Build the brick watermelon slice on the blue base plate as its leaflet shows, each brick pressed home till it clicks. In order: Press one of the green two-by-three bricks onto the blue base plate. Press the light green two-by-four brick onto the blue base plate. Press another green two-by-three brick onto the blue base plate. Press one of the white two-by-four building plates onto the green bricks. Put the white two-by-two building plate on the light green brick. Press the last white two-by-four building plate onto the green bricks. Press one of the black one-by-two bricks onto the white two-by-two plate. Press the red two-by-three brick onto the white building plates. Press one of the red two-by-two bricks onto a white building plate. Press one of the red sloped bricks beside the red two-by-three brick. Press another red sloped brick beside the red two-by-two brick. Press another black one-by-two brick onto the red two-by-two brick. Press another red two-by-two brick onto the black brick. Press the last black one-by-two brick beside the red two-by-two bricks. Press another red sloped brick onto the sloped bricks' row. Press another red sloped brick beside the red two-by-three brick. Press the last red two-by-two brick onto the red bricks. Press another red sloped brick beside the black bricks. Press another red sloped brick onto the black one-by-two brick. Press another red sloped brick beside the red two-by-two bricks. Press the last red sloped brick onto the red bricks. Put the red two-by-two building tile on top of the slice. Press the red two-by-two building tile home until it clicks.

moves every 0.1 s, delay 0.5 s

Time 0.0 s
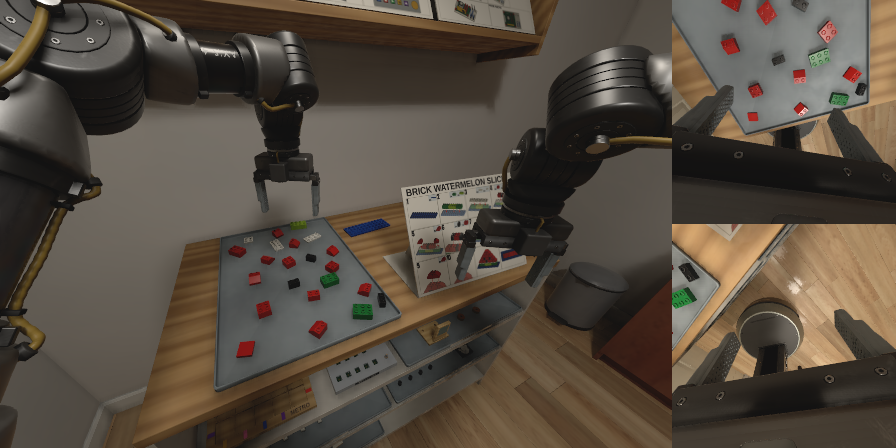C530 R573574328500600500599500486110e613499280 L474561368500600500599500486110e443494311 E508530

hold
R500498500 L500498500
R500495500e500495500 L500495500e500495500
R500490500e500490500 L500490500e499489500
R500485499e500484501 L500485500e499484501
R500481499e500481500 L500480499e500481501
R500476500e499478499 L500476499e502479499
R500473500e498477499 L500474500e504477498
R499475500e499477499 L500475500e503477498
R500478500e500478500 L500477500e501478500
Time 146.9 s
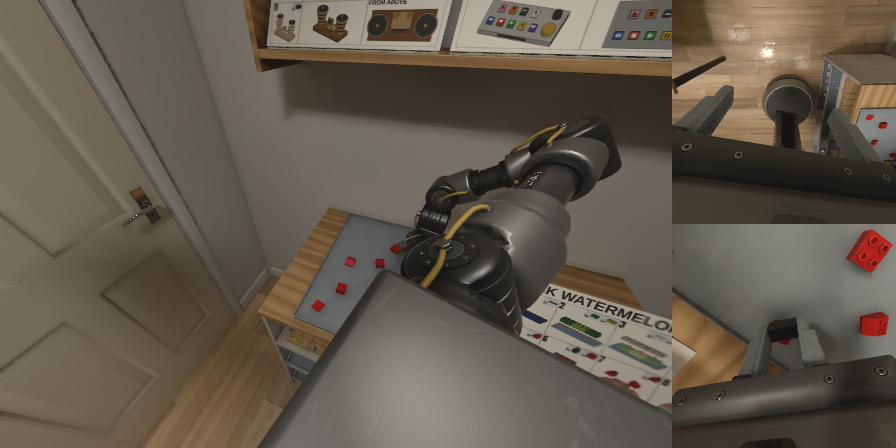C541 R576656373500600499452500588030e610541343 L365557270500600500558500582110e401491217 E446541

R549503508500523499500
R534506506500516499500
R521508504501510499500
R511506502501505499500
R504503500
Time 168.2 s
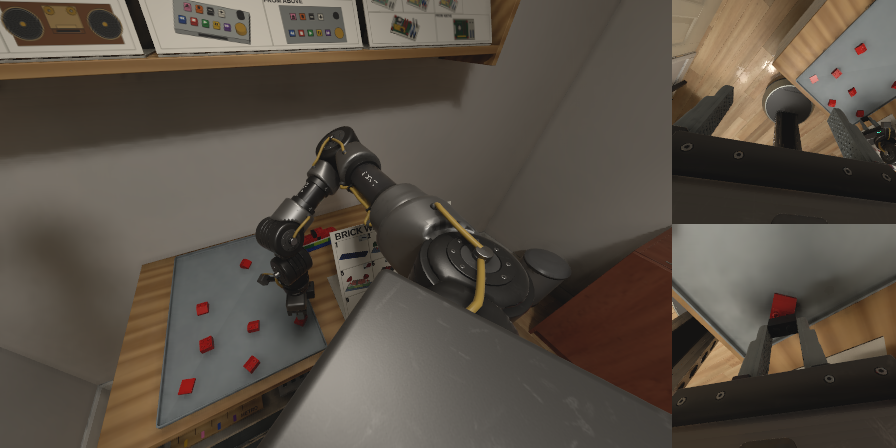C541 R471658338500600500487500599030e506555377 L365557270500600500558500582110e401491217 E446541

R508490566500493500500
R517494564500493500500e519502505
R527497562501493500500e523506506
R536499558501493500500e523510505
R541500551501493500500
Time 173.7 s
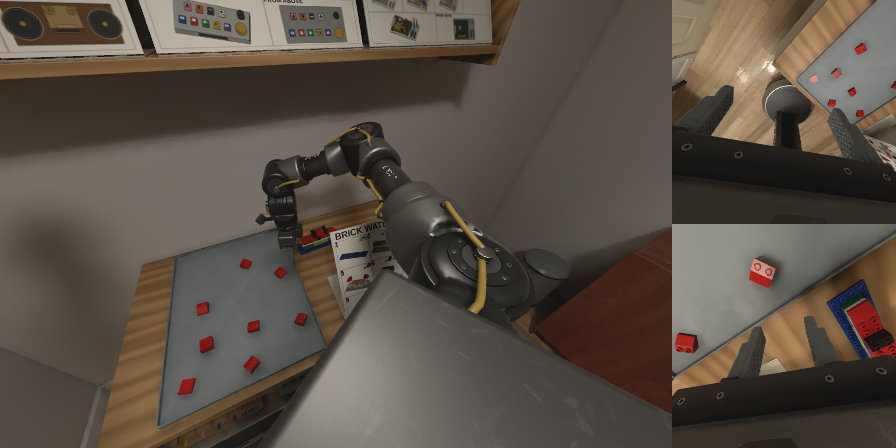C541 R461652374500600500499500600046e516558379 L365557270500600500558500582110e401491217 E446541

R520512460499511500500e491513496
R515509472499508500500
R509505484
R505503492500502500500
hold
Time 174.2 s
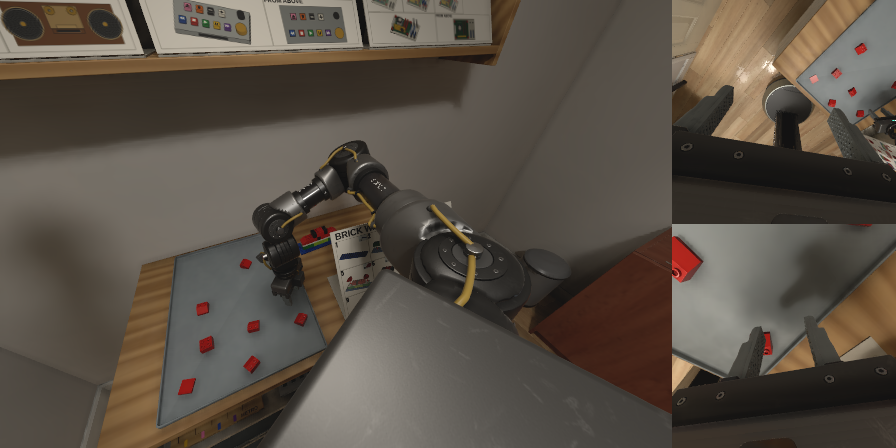C541 R469662341500600501528499596046e510568377 L365557270500600500558500582110e401491217 E446541

R500501499
hold
R500500500
hold
hold
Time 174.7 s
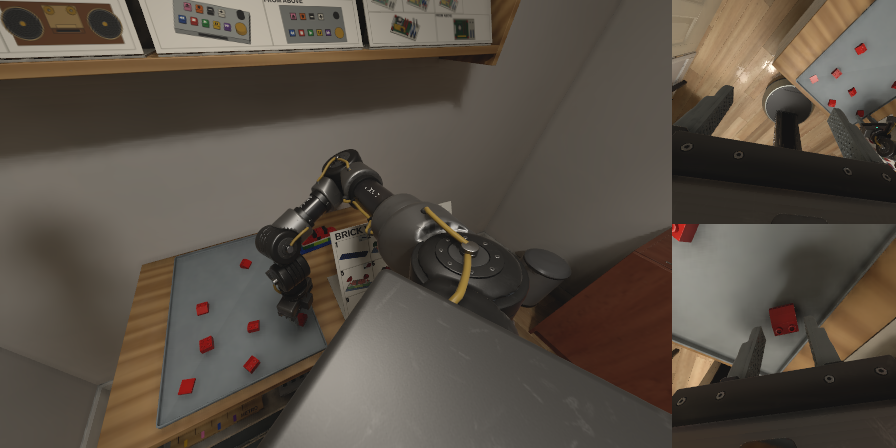C541 R474665333500600501536500593046e507571376 L365557270500600500558500582110e401491217 E446541

R500506500
R500512501499499500500
R501513500
R501512500
R500508500
R500504500501500500460
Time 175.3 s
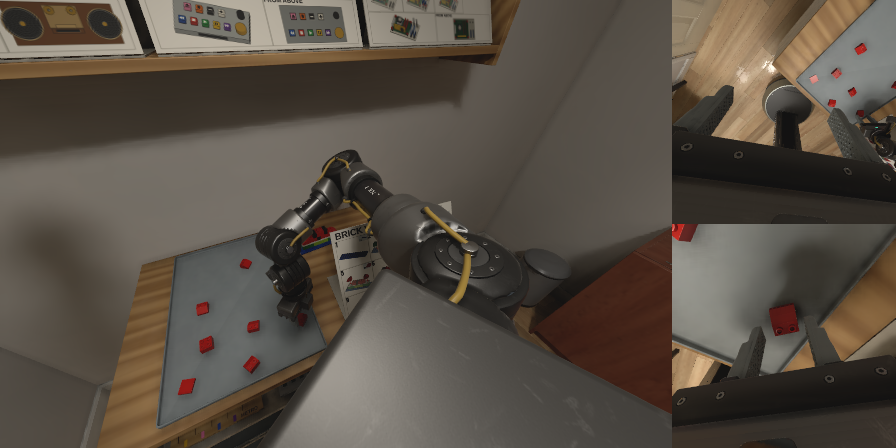C541 R474666333500600500536500593046e507572376 L365557270500600500558500582110e401491217 E446541

R499502500501500500460
R499501500500500500460
R499500500500500500460
hold
hold
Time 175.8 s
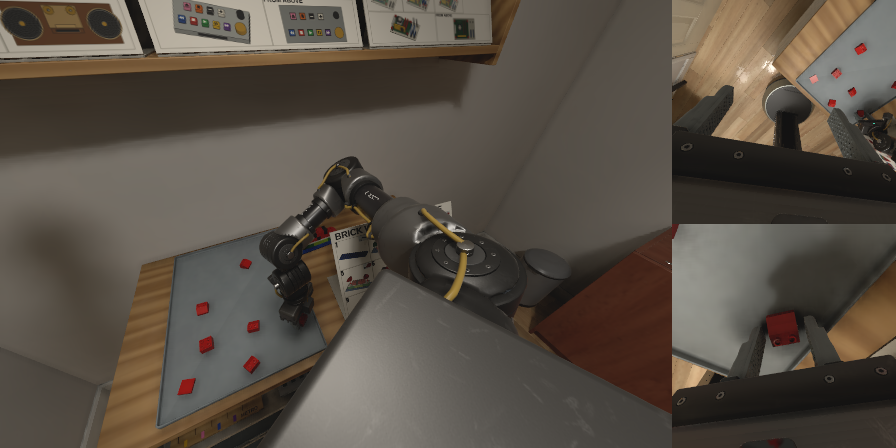C541 R474671333500600500535500594046e508576375 L365557270500600500558500582110e401491217 E446541

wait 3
R501493500
R501485500
R500478501
R498475503500499500500
R496481513500495500500
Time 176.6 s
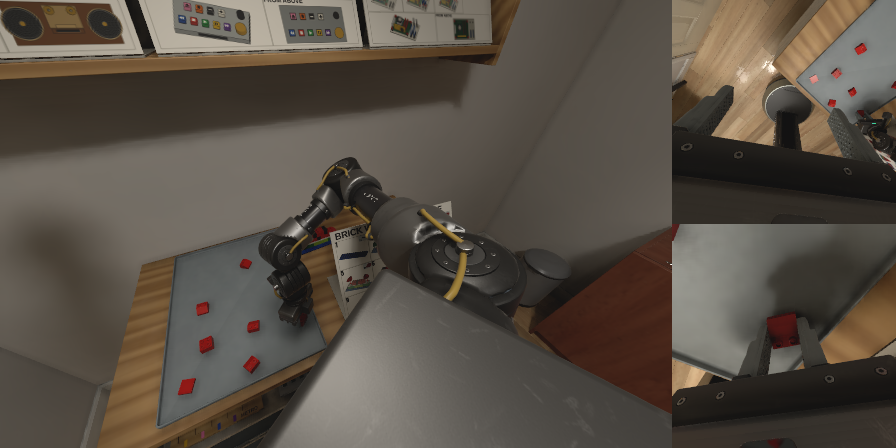C541 R473672333500600500535500594030e508576375 L365557270500600500558500582110e401491217 E446541

R492489527500491500500
R489491545500487499500e519484507
R487488558500483500500e522480507
R488483566500480500500e523479506
R492481569500479500500e517481504
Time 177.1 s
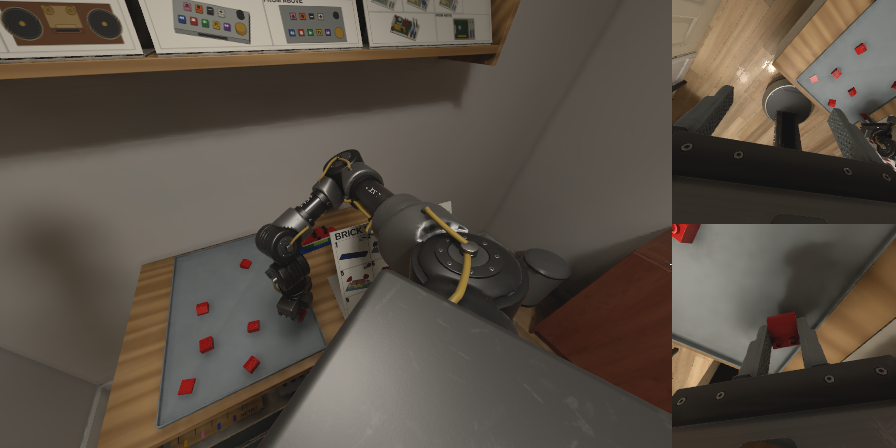C541 R473662334500600500534500594030e509569377 L365557270500600500558500582110e401491217 E446541

R496481570501479500500
R500484570501479500500
R504490569501479500500
R508496567501479500500
R510500559501482500500
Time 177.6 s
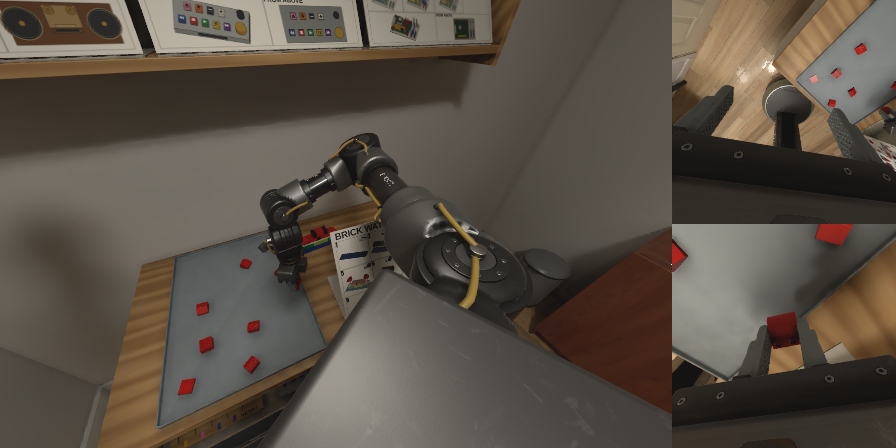C541 R467655362500600499505501600030e520560380 L365557270500600500558500582110e401491217 E446541

R510502549501485500500e490499499
R508506534501489500500e489500499
R505509521501492500500
R503508510
R501505503
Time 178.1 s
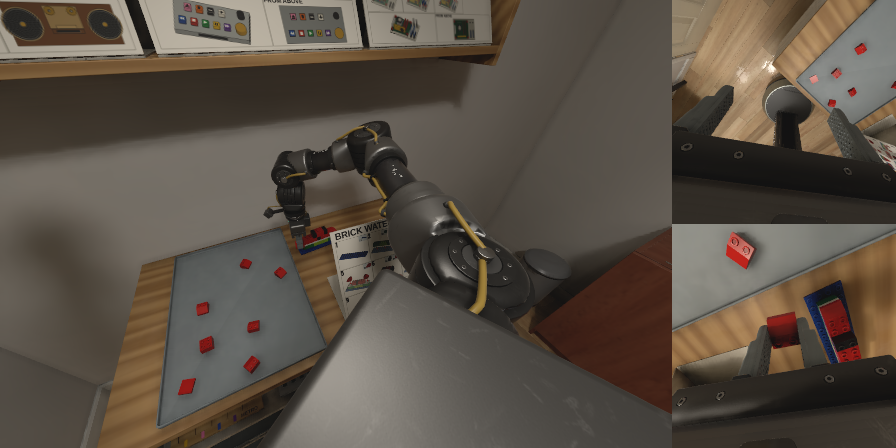C541 R469649399500600499467501594030e521556380 L365557270500600500558500582110e401491217 E446541

hold
hold
hold
R501505500
R501510500
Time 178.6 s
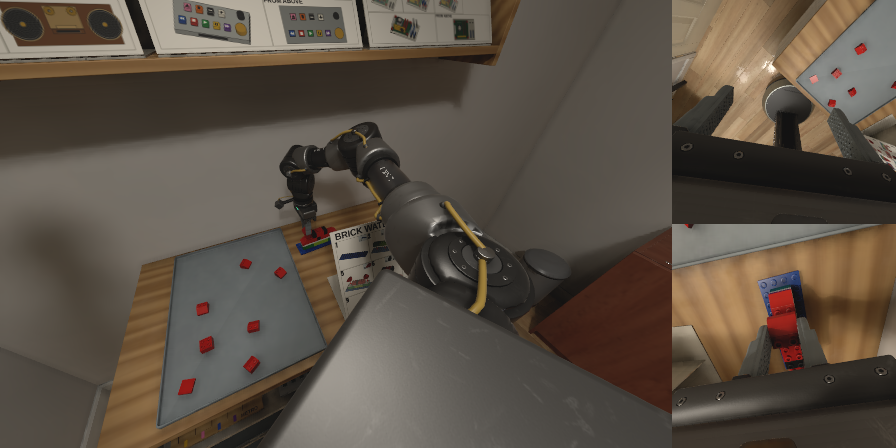C541 R472653412500600500454500589030e517557380 L365557270500600500558500582110e401491217 E446541

R502512500
R502511501
R502508501
R500505500
R499504500
R499505499
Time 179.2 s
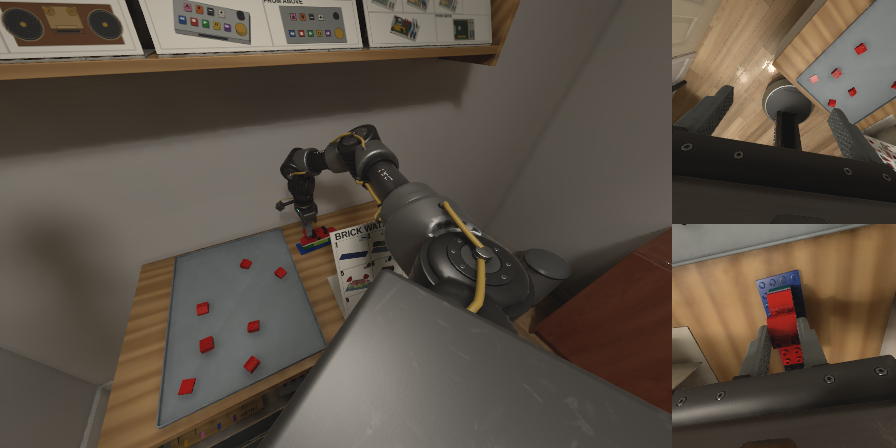C541 R472656412500600500454500589030e516559380 L365557270500600500558500582110e401491217 E446541

R500508499
R500512499
R500511499
hold
hold
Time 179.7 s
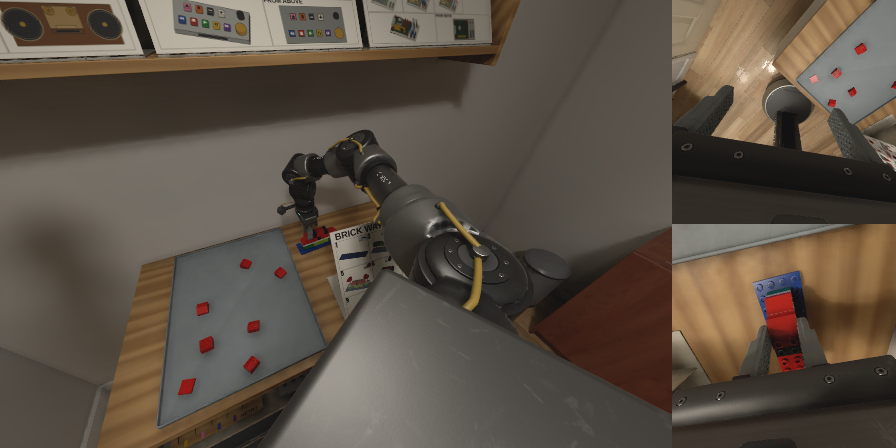C541 R472659413500600500454500589030e515562379 L365557270500600500558500582110e401491217 E446541

R500504499
R500499498500499500516
hold
R501500500
R501499500
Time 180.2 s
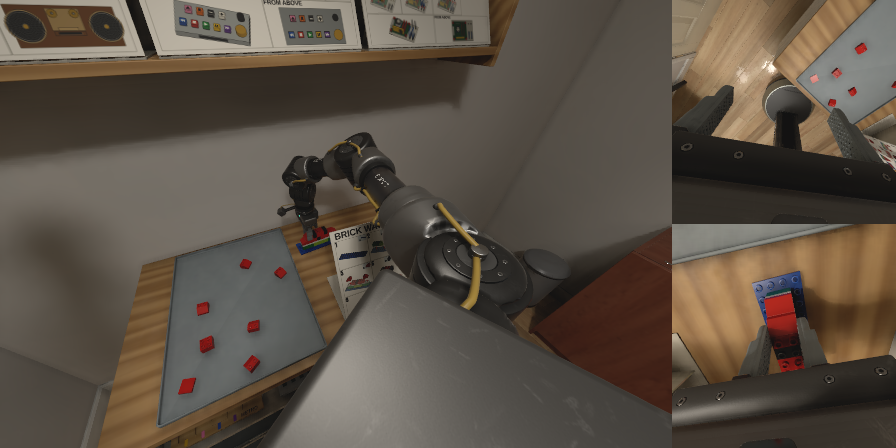C541 R472661414500600500454500589030e515563380 L365557270500600500558500582110e401491218 E446541

R500497500
R500493500
R501488500500501500500
R500481500
R499477499500503500500
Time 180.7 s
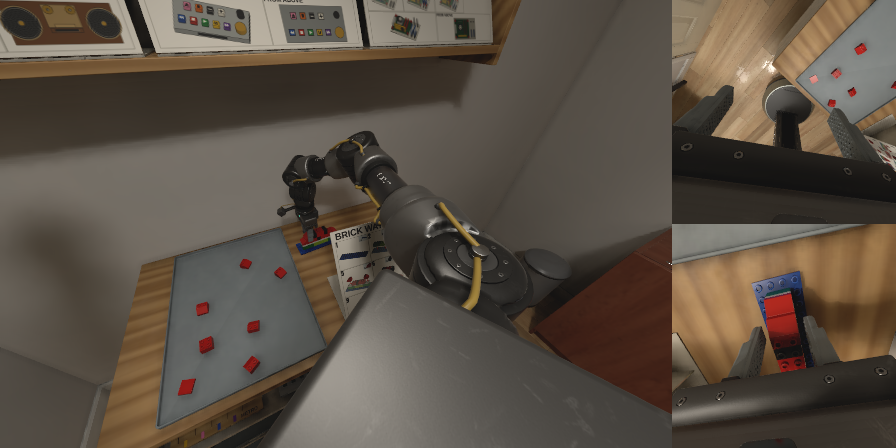C541 R472660412500600500453500588046e516562379 L365557270500600500558500582110e401491217 E446541

R493483496499510500500
R487493493499518500500
R481498491500528499500
R478499489500535499500
R477499489500536500500e483503496
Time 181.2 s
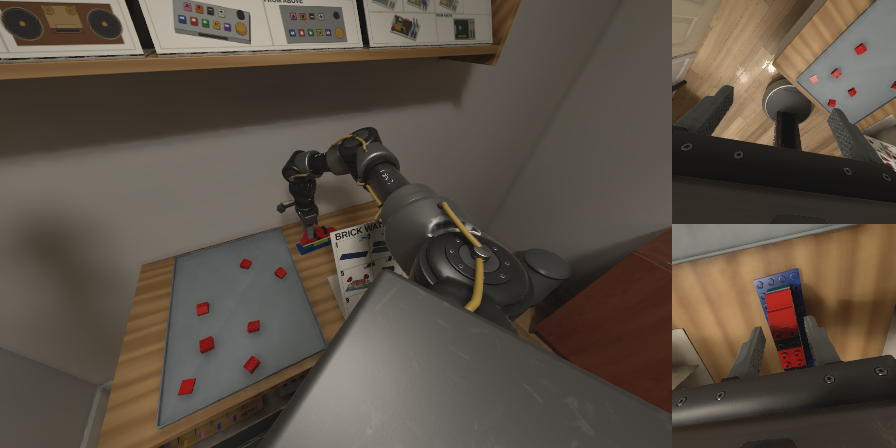C541 R473654412500600500454499589046e518558380 L365557270500600500558500582110e401491217 E446541

R479499489500534500500
R483498491500528500500
R488499493500520500500
R493500496500512500500e494498498
R497500498500505500500e496496500
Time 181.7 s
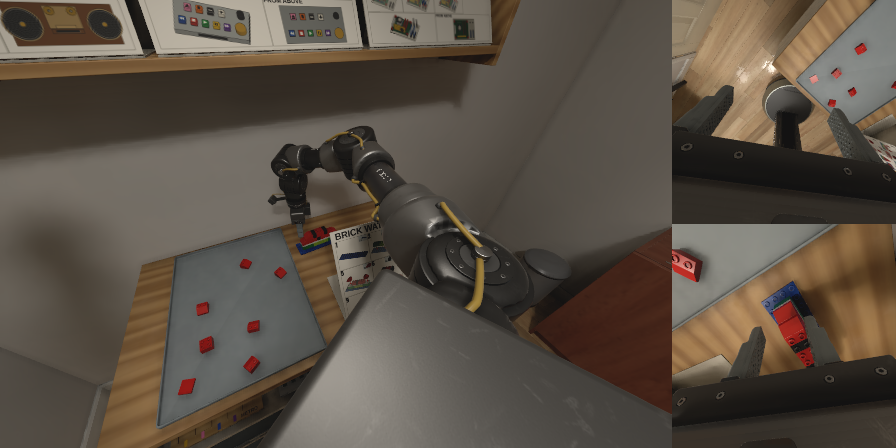C541 R464651408500600500499500600046e511559378 L365557270500600500558500582110e401491217 E446541

Re499497500
hold
R500500500500500500500
hold
hold
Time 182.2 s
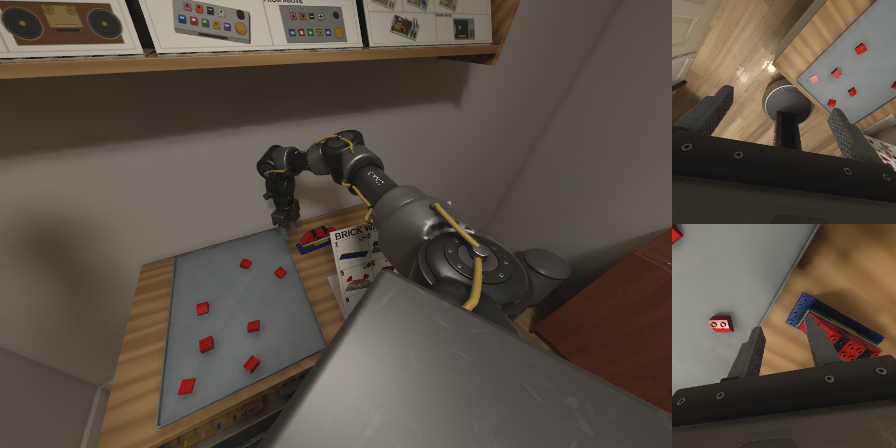C541 R457650405501600500538500593046e506559377 L365556270500600500558500582110e401491217 E446541

hold
hold
hold
R501500500
hold
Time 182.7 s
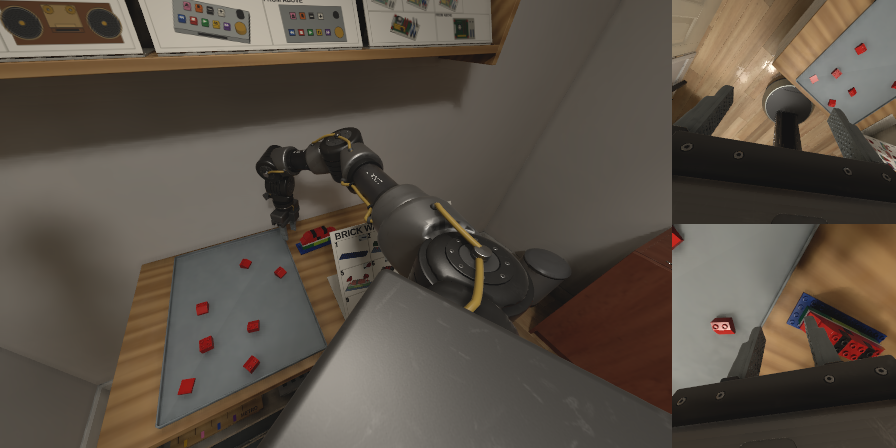C541 R457650405500600500538500593046e506559377 L365556270500600500558500582110e401491217 E446541

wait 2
B500500504
B500500518
R499500499 B500500537
R497499497 L498500497 B500500551
R496498497 L496501495 B500500557
B500500556
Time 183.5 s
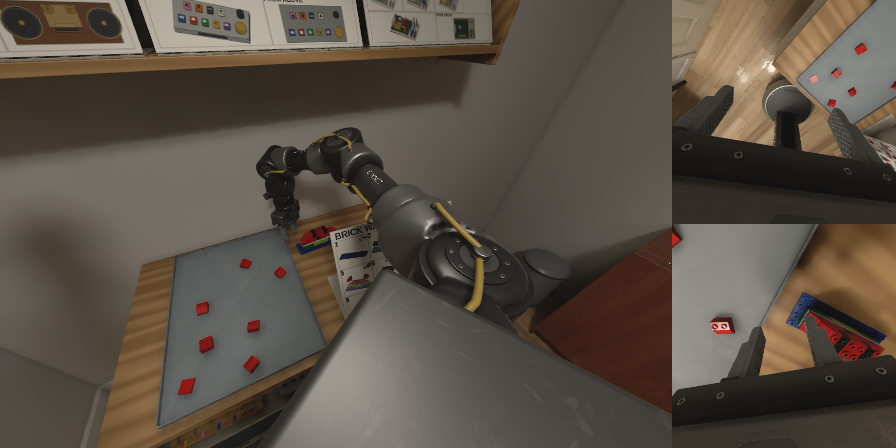C541 R457650405500600500538500593046e506559377 L365556270500600500558500582110e401491217 E446541

B500500546
B500500530
R504501502 L504498503 B500500513
R504501502 L503499504
hold
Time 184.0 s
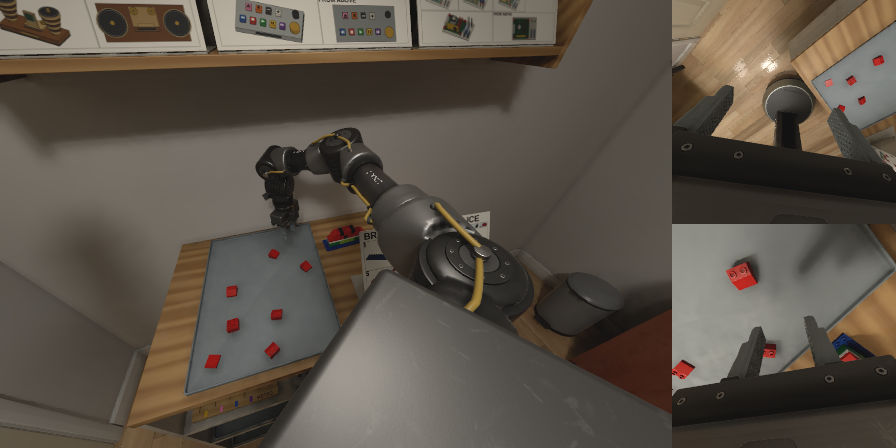C541 R457650405501600500538500593046e506559377 L365557270500600500558500582110e402491217 E446541

hold
hold
hold
hold
hold
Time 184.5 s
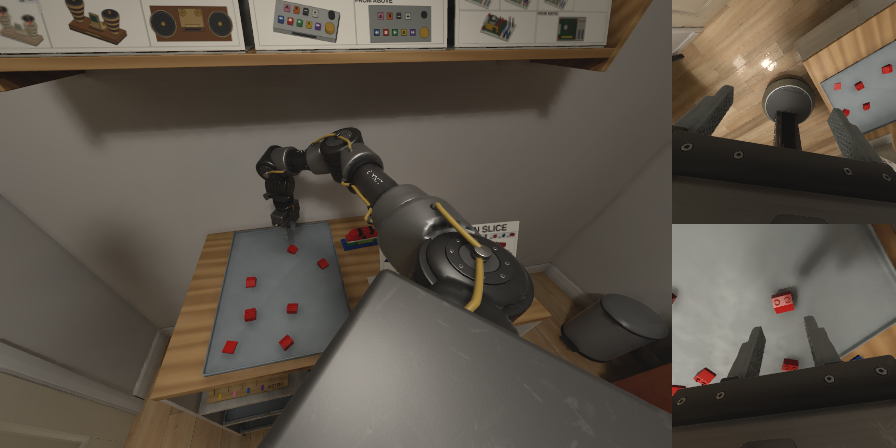C541 R457650404500600500538500593046e506559377 L365556270500600500558500582110e401491217 E446541

hold
hold
R500501499
R500506499
R500513500
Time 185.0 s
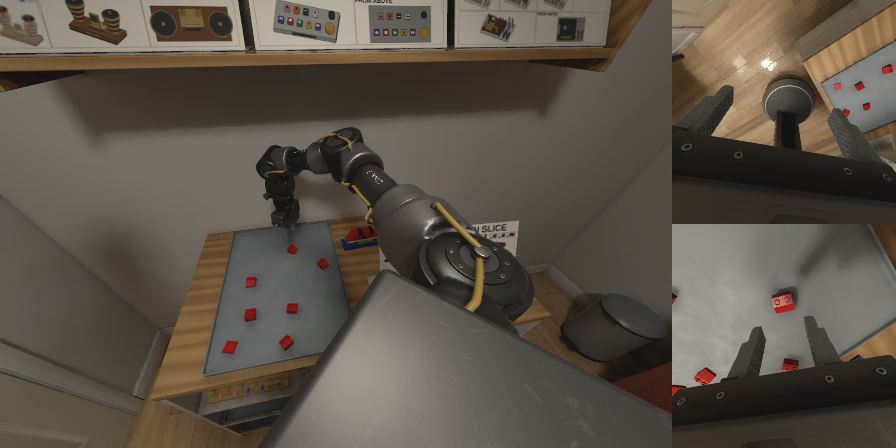C541 R457650405500600500538500593046e506559377 L365556270500600500558500582110e401491217 E446541

R499521500
R499527500500499501500
R499528499
R499524500
R500519500
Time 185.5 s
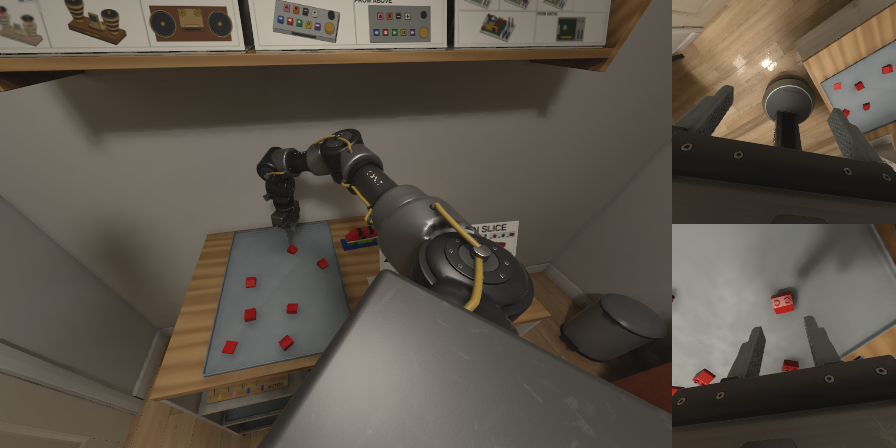C541 R457653405501600500538500593046e506561377 L365556270500600500558500582110e401491217 E446541

R501515499
R501513499
R500511500
R500508500
R500504500500500500460
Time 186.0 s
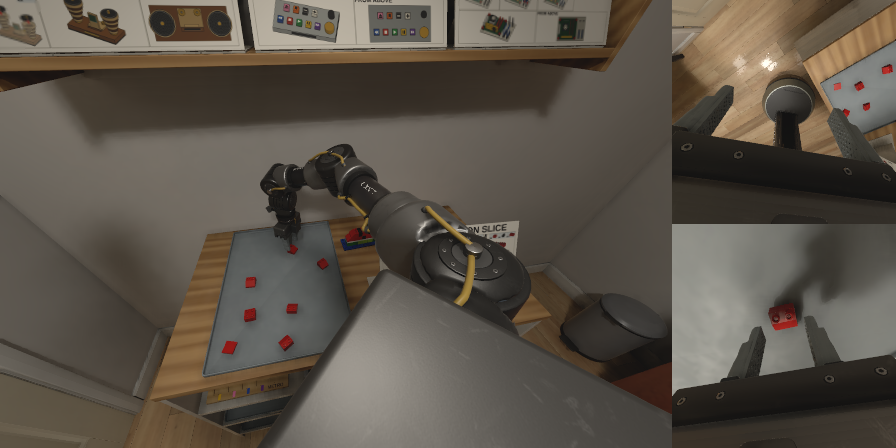C541 R456666404500600500537500593046e503569375 L365556270500600500558500582110e401491217 E446541

R499501500500499500460
R499500500500499500460
R499500500500500500468
hold
hold
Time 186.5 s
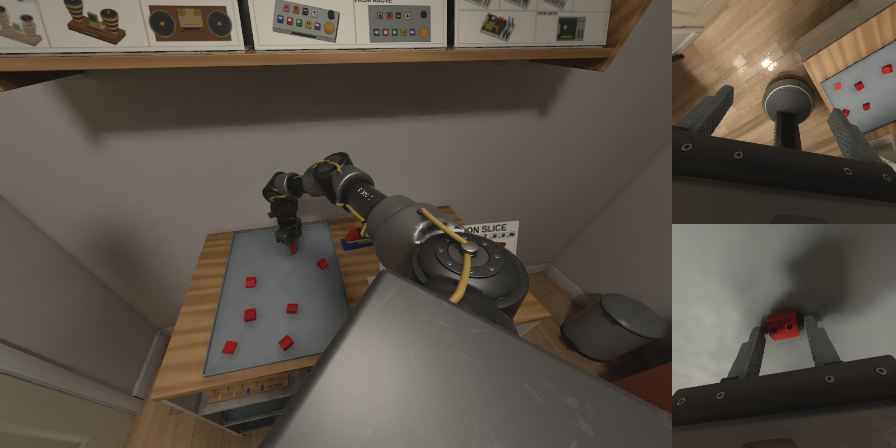C541 R457671404500600500537500593046e502573374 L365556270500600500558500582110e401491217 E446541

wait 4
R499500500
hold
hold
hold
R500494499
R500487499
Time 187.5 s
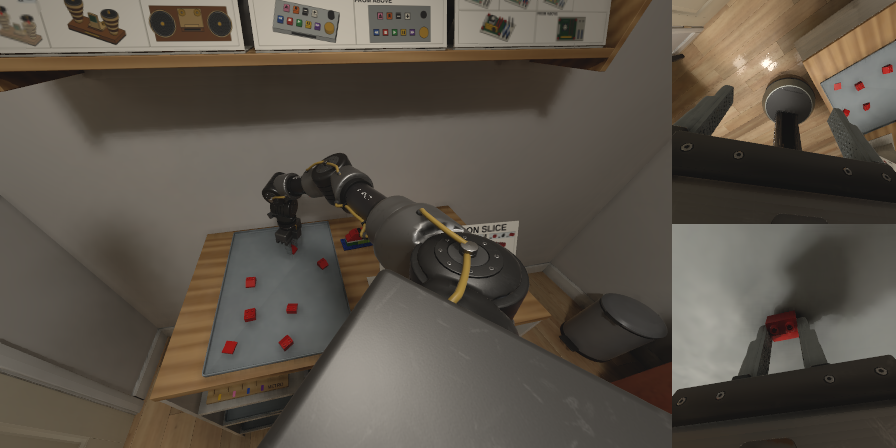C541 R456671404500600500537500593030e501573374 L365556270500600500558500582110e401491217 E446541

R501479500
R503475500
R511479502500498500500
R523486504500495500500e523484510
R539485508500492500500e539483512
R552480511500490500500e552482512
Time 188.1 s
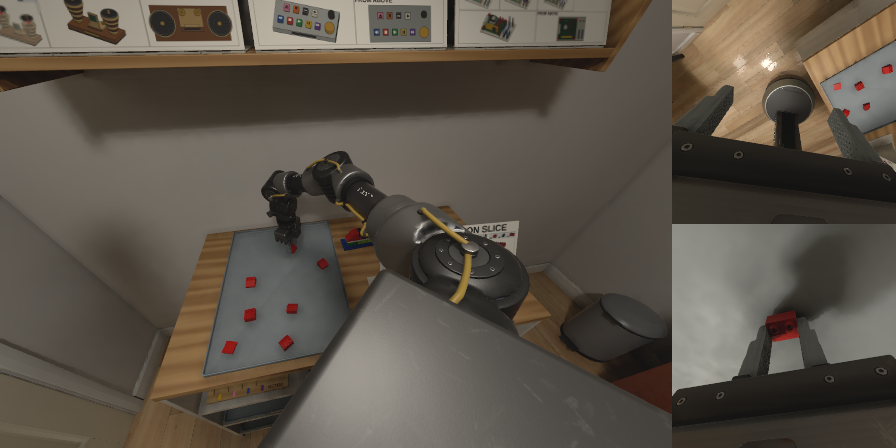C541 R456668404500600500536500593030e503570375 L365556270500600500558500582110e401491217 E446541

R562476513499488500500
R566475513499487500500
R567483513500486499500
R565493512500486499500
R566499513500487499500
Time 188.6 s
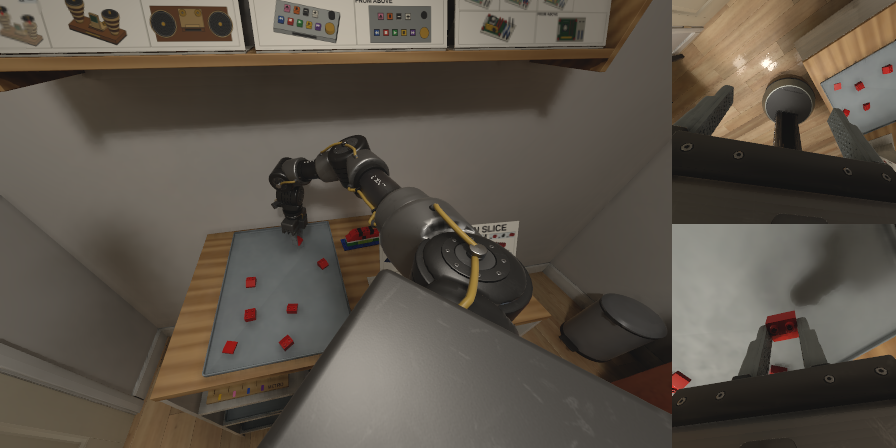C541 R469657407500600500528500596030e520561380 L365557270500600500558500582110e401491217 E446541

R565500514500487500500
R565500513500487500500
R561500512500488500500
R552502510500489500500
R543504508500491499500
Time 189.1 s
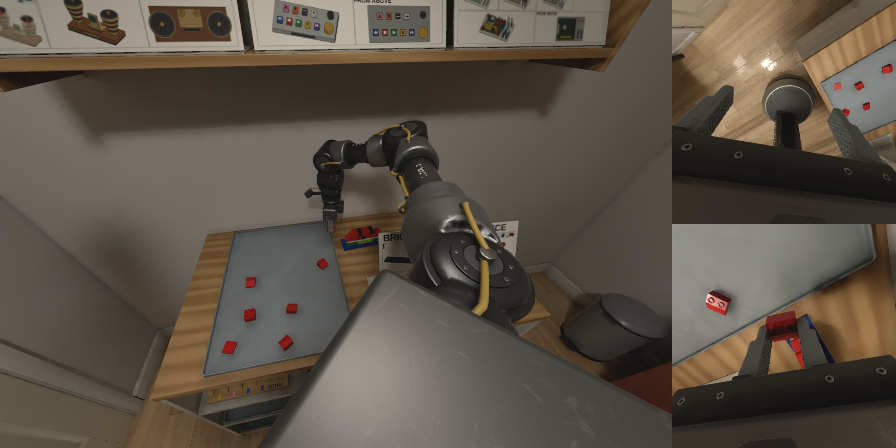C541 R503649414500600500504500600030e550556380 L365556270500600500558500582110e401491217 E446541

R530506506501494499500
R518507504501496500500
R509506502
R503504501
R500501500
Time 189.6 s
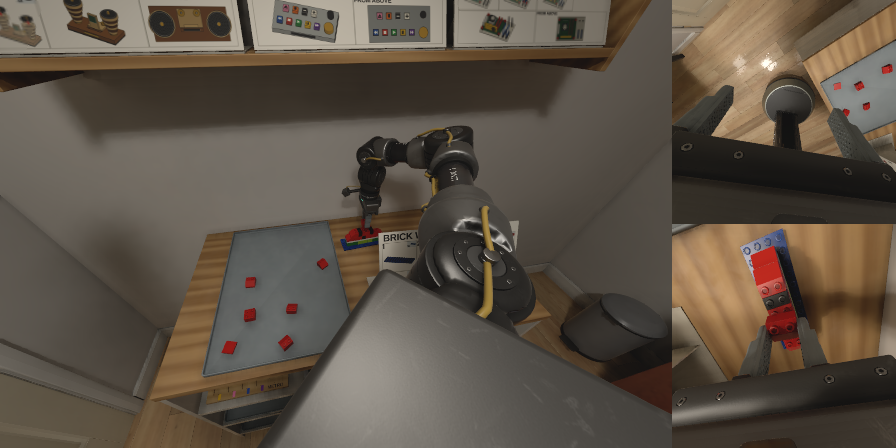C541 R535650421499600499481500598030e568557375 L365556270500600500558500582110e401491217 E446541

hold
hold
hold
R500505500500499500500
R499510500
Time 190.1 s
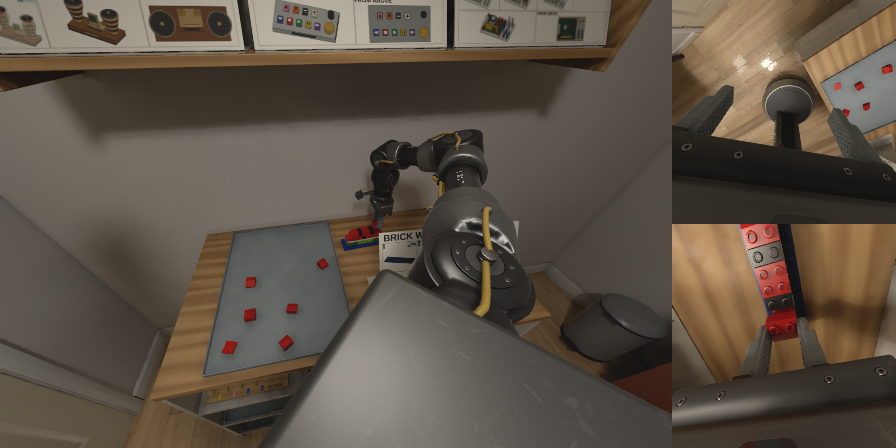C541 R542653422500600500477500597030e571558374 L365556270500600500558500582110e401491217 E446541

R498512500500499500500
R498511500
R499508500
R500506500
R500504500e496498503
R500505500 Le500500500
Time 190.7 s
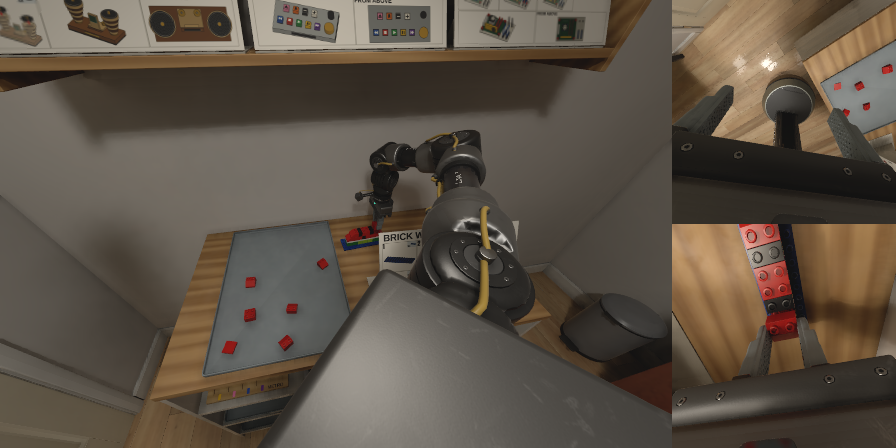C541 R542655422500600500476500597030e569559375 L365556270500600500558500582110e401491217 E446541

R500509500
R501513499
R501511499
hold
hold
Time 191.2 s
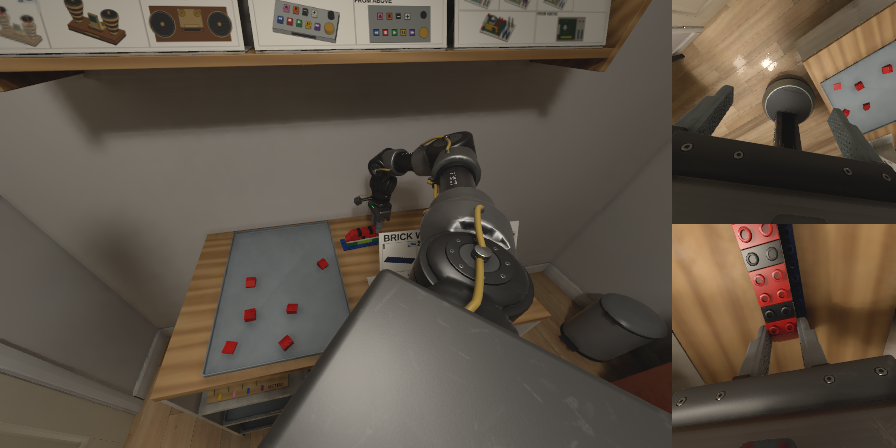C541 R541660422500600500475500597030e568560376 L365557270500600500558500582110e401492217 E446541

R500505499
R500499498499500500516
hold
R500500499
R500499500
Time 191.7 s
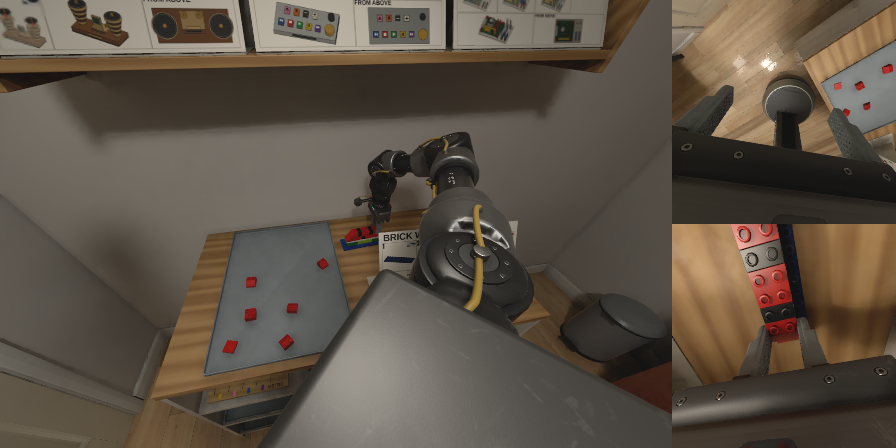C541 R541660423500600501475499597030e567560377 L365557270500600500558500582110e401491218 E446541

R500497500
R500493500
R500488500
R499482500
R498478497
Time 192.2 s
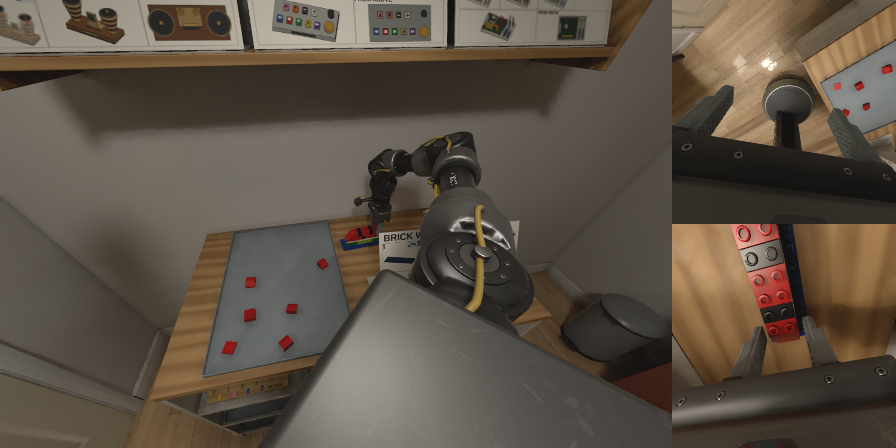C541 R541660422500600500475500597046e568560375 L365556270500600500558500582110e401491217 E446541

R490483491
R480492484
R467498474
R456500466
R451501460e484495506 Le500500501
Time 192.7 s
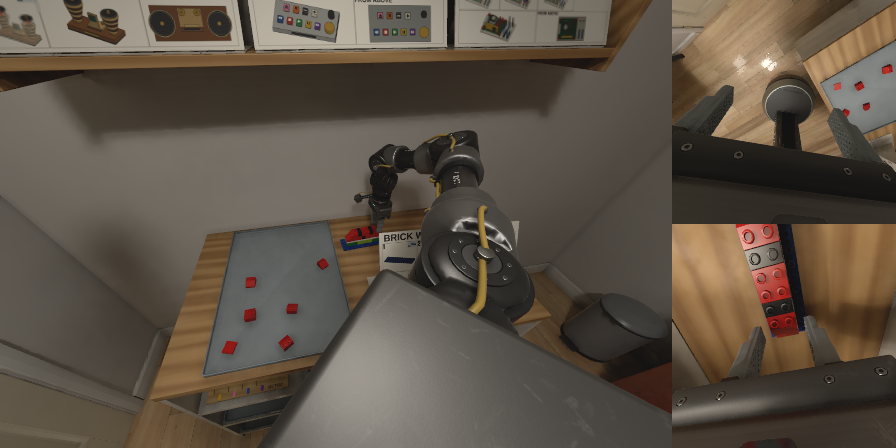C541 R541654422500600500475500597046e571558374 L365556270500600500558500582110e401491217 E446541

R448500458
R447499458
R447501458
R447504457499500500500
R447506457e453499509
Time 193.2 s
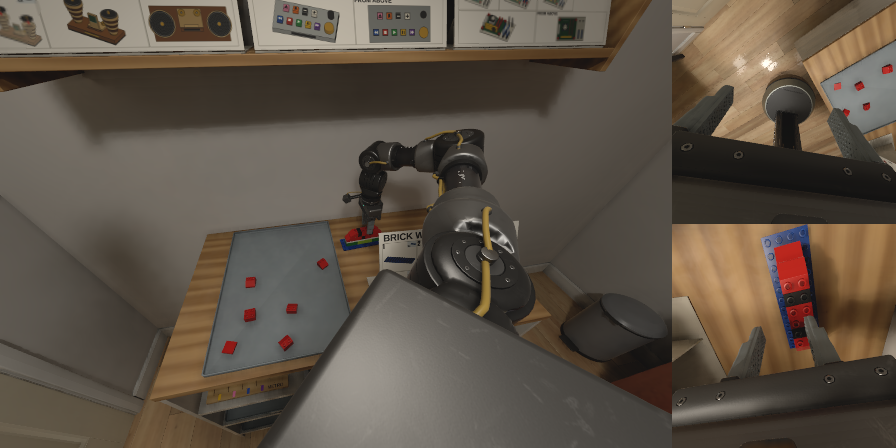C541 R525650409500600500475500597046e568557375 L365556270500600500558500582110e401491217 E446541

R448508458
R447510458
R447512458
R447512458e438509496
R447512458500501500500e437508492 Le501500500
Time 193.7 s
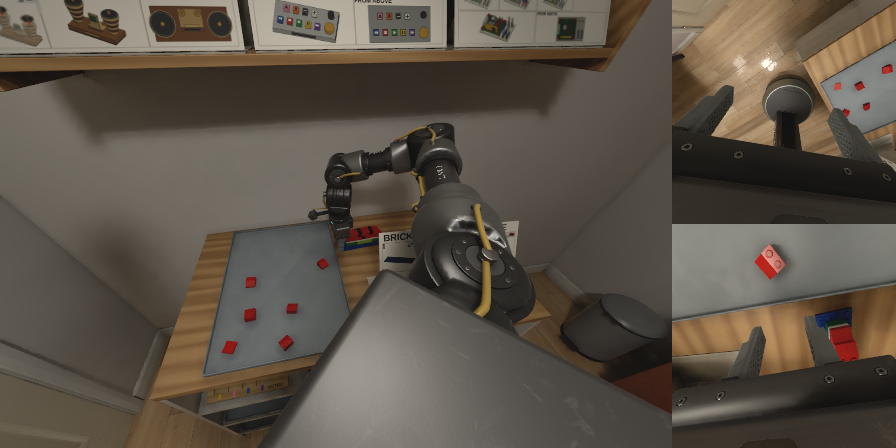C541 R497651387500600500476500597046e548556380 L365556270500600500558500582110e401491217 E446541

R448512458e438510487
R448511458e441510483
R449508459
R454507462
R459506466
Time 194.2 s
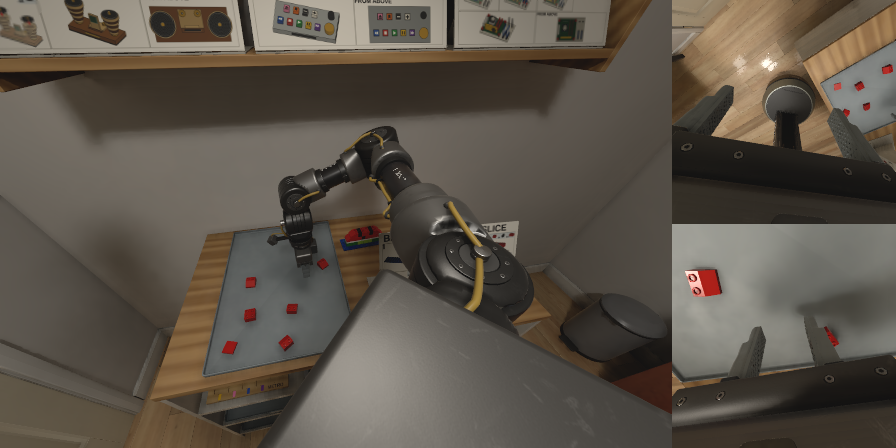C541 R469658364500600500476500597046e516561379 L365557270500600500558500582110e401492217 E446541

R468507474
R477506482
R488504490
R495502496
R498501499
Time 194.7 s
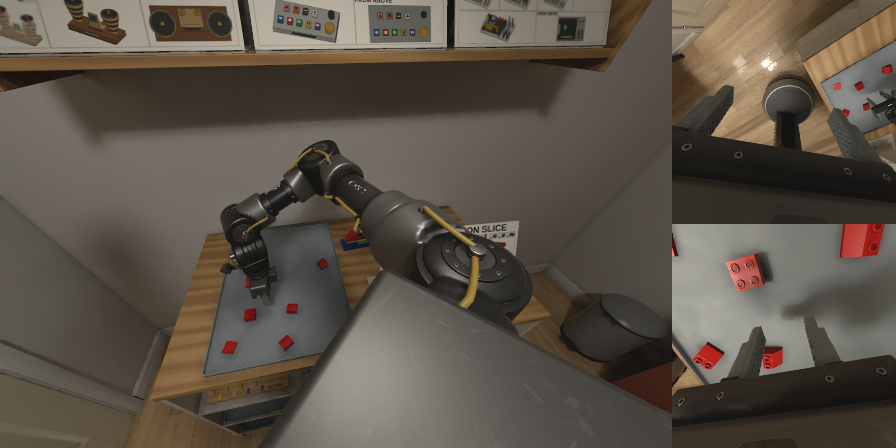C541 R443662343501600500476500597046e487566368 L365556270500600500558500582110e401491217 E446541

hold
R500500500
hold
R500501500
R501506500
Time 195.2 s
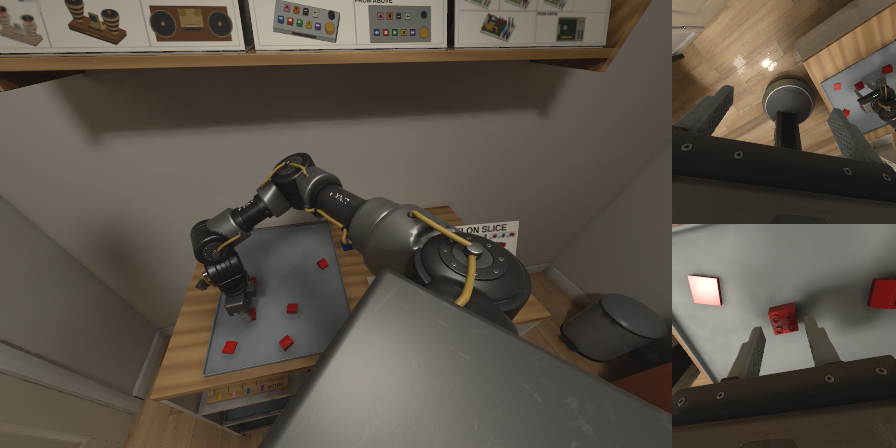C541 R434665336501600500476500597046e480568363 L365556270500600500558500582110e401491217 E446541

R501511500
R501513500e499506498
R500512500e499505498
R500508500e500504499
R500504500500500500460e501503500
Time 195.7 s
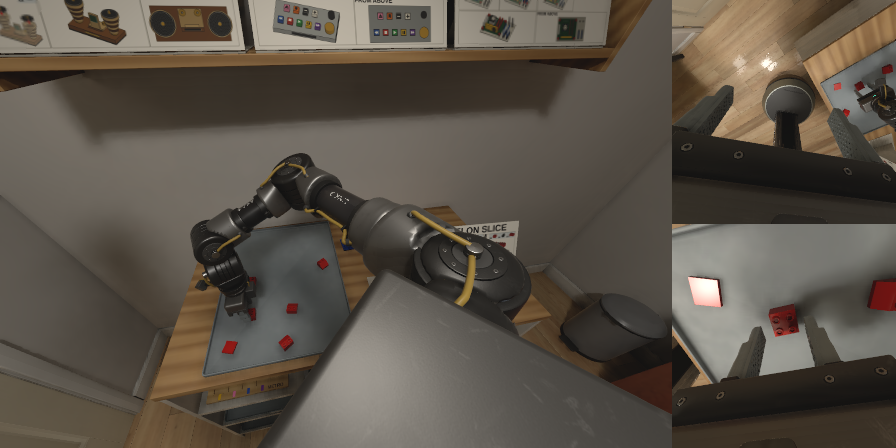C541 R434665336500600500476500597046e480569363 L365556270500600500558500582110e401491217 E446541

R500502500500500501460e500501500
R500501500500500500460
R500500500500500500462
hold
hold
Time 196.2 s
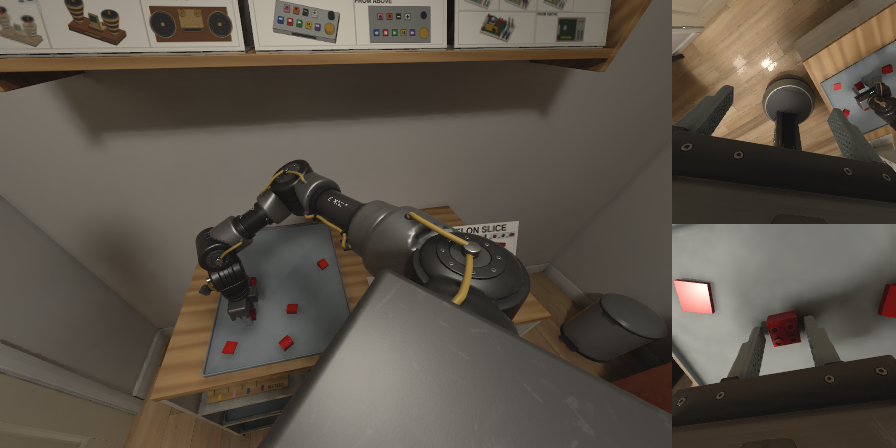C541 R434671336500600500476500597046e479572362 L365557270500600500558500582110e401491217 E446541

hold
hold
R500494500
R500487500
R500479500
R502475501
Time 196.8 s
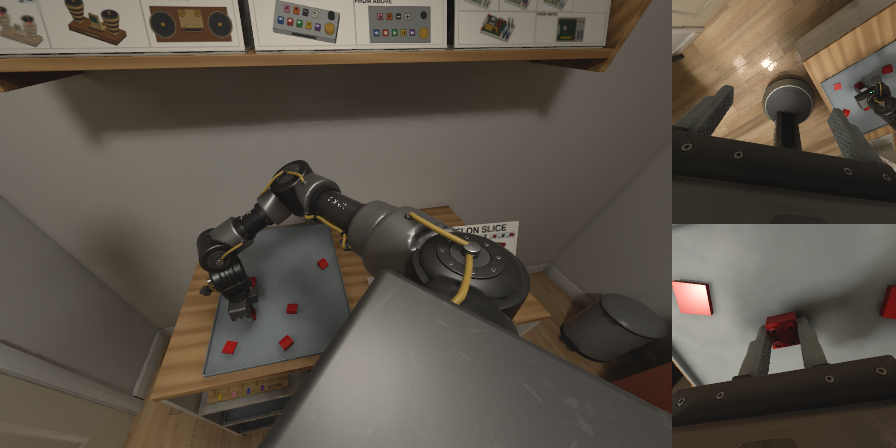C541 R434672336500600500476500597030e479572362 L365557270500600500558500582110e401491217 E446541

R507480506
R516489513
R528494524
R538495534
R546494540e551490525
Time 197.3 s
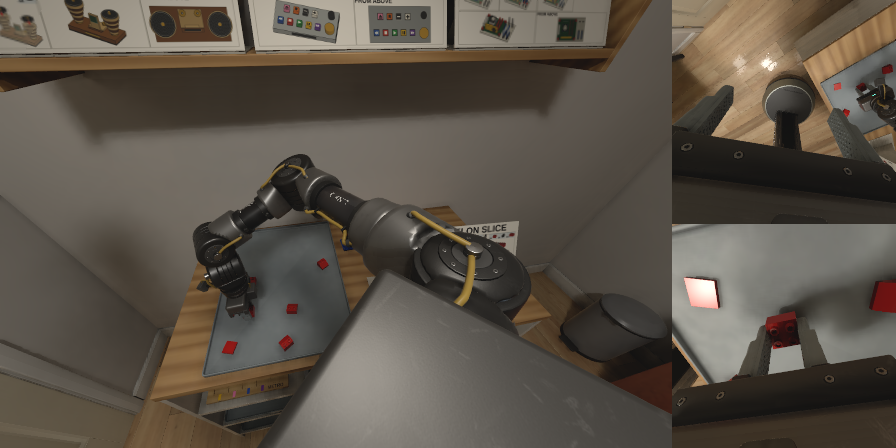C541 R434664336500600500476500597030e480567364 L365557270500600500558500582110e401491217 E446541

R549491542500499500500e556486523
R549489542e558487519
R550488542e558489515
R550487543e559488510
R550487543
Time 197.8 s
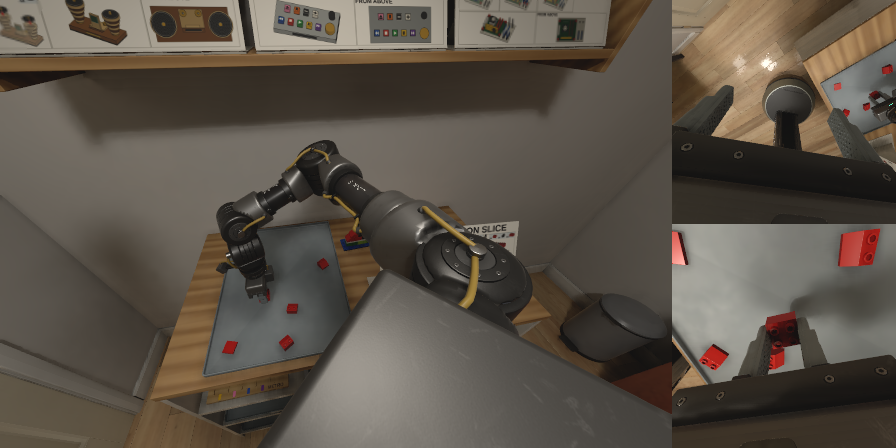C541 R450659350500600500476500597030e499563374 L365557270500600500558500582110e401491217 E446541

R551488544
R550490542
R550491543
R550492543
R550496543
